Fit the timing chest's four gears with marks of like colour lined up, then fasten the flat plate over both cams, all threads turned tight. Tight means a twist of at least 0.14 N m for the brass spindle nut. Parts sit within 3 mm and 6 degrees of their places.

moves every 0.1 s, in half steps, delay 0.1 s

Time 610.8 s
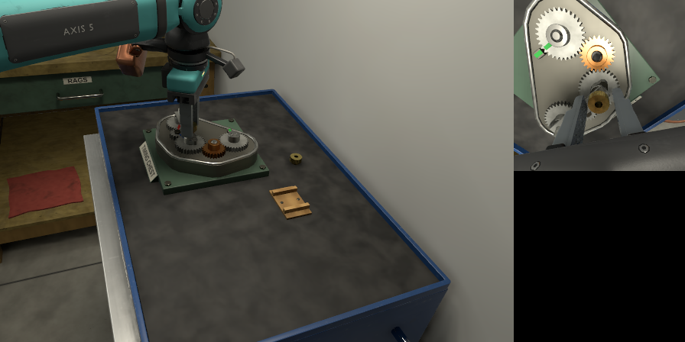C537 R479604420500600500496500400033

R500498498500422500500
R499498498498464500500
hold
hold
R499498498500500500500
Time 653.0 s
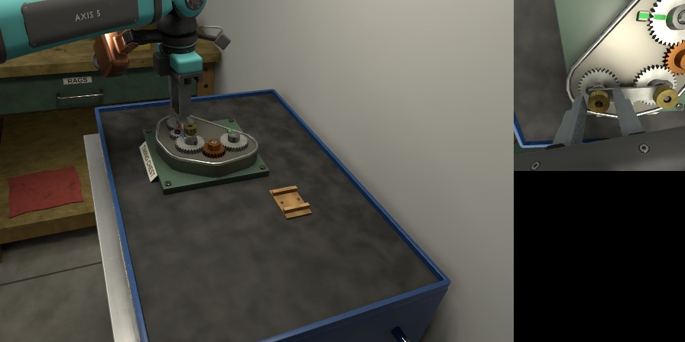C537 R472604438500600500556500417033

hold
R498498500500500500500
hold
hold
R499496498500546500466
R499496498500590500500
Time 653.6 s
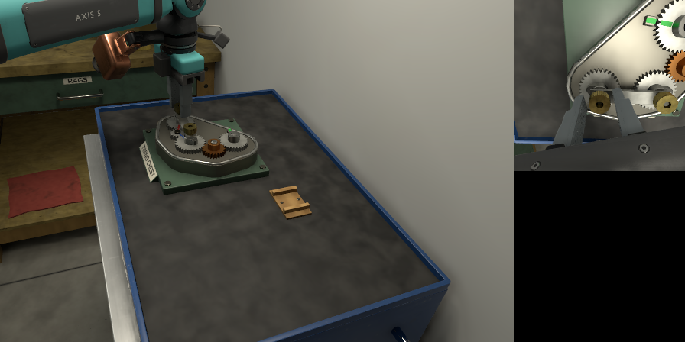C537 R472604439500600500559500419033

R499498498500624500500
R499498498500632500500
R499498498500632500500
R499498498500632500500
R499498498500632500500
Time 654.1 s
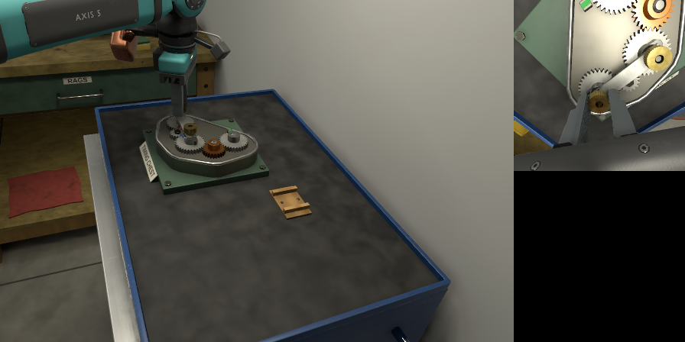C537 R472604438500600500480500402024

R499498498500634500500
R499498498500634500500
R499498498500632500500
R499498498500632500500
R499498498500632500500
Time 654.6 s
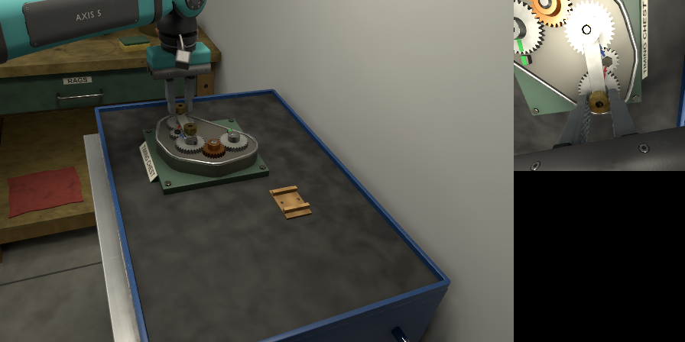C537 R472604438500600500406500465024

R499498498500632500500
R499498498500632500500
R499498498500634500500
R499498498500634500500
R499498498500632500500
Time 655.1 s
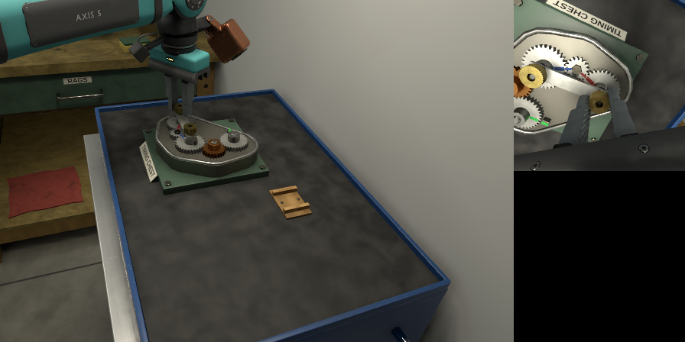C537 R472604438500600500421500561024

R499498498500632500500
R499498498500632500500
R499498498500634500500
R499498498500632500500
R499498498500632500500
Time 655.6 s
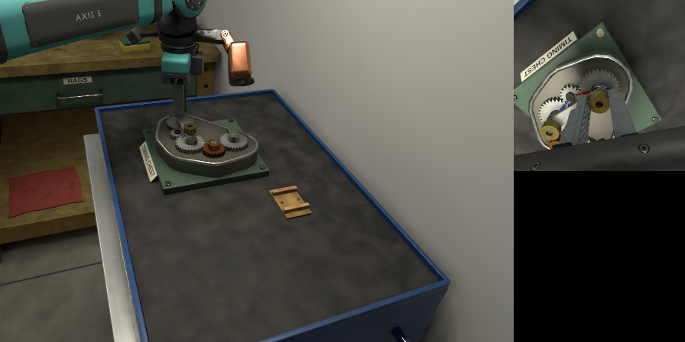C537 R472604438500600500510500599024

R499498498500632500500
R499498498500634500500
R499498498500634500500
R499498498500632500500
R499498498500576500500
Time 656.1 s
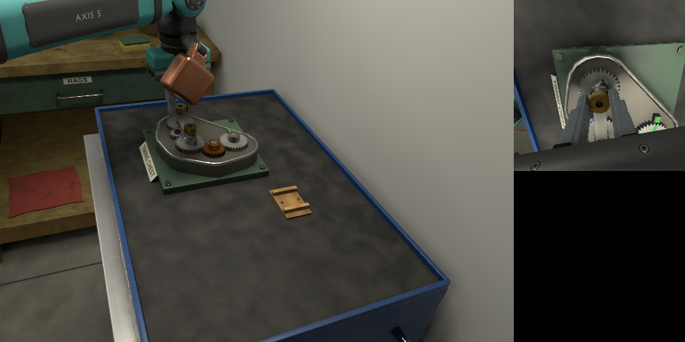C537 R472604438500600500590500543024

R499498498500488500500
R499498498500414500510
R499498498500378500509
R499498498500368500500
R500498498500366500500
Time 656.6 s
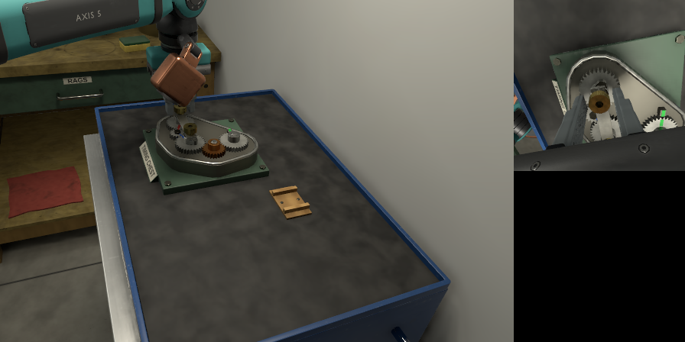C537 R472604438500600500587500550033

R500496498500366498500
R499496498500368498500
R499496498502368499500
R499498498500368500500
R499498498500368500500
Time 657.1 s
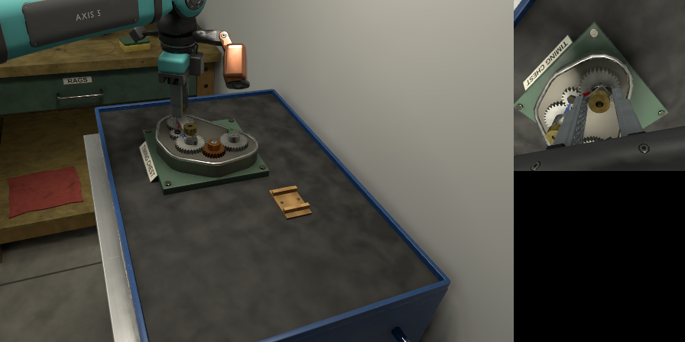C537 R472604438500600500503500600033

R499498498500368500500
R499498498502368500500
R499498498502368500500
R500498498500368500500
R499498498500366500500
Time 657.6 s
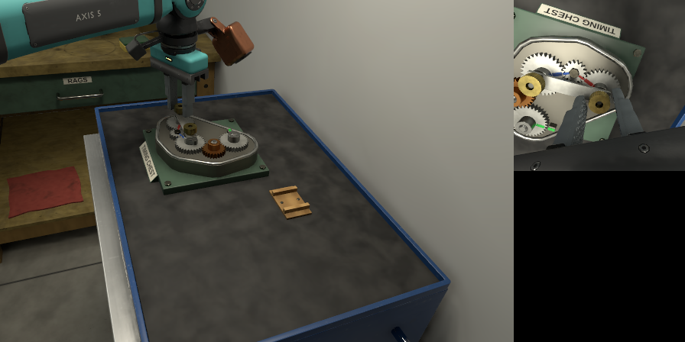C537 R472604438500600500417500555033

R499498498500366500500
R499498498502368500500
R500496498502368500500
R500496498500368500500
R500498498500368500500
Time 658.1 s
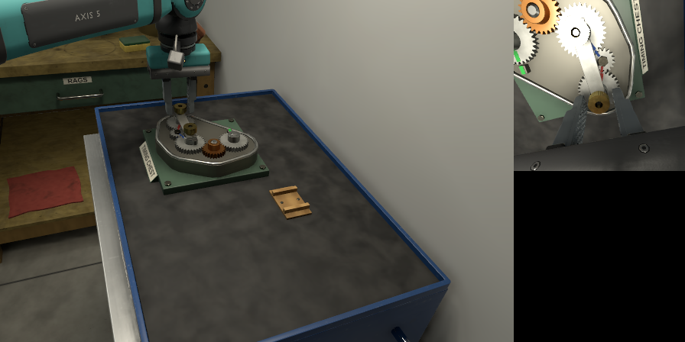C537 R472604438500600500409500458033

R499498498500368500500
R499498498500368500500
R499498498500366500500
R499498498498366500500
R500498498498368500500
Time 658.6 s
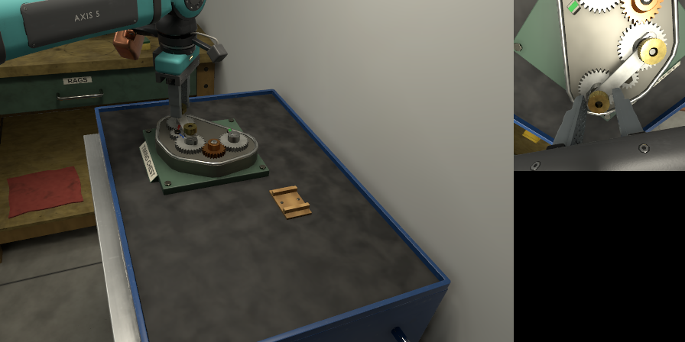C537 R472604438500600501487501401033

R500496500498382500500
R498498500500422500500
R499498498500462500500
hold
hold
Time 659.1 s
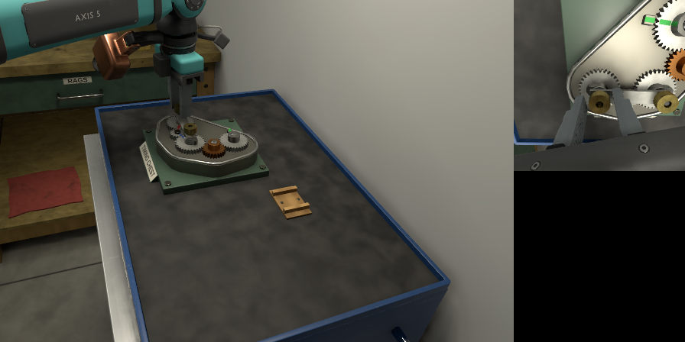C537 R472605438500600500559500419033

hold
R499498498500546500467
R499498498500592500500
R499498498500624500500
R499498498500632500500
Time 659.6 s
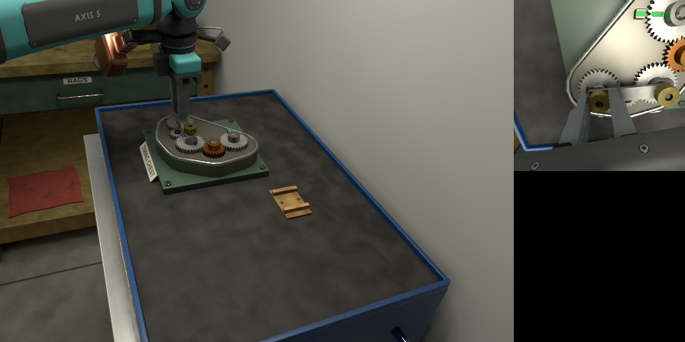C537 R472605438500600500539500408023

R499498498500632500500
R499498498502634500500
R499498498502632500500
R499498498502632500500
R499498498500632500500
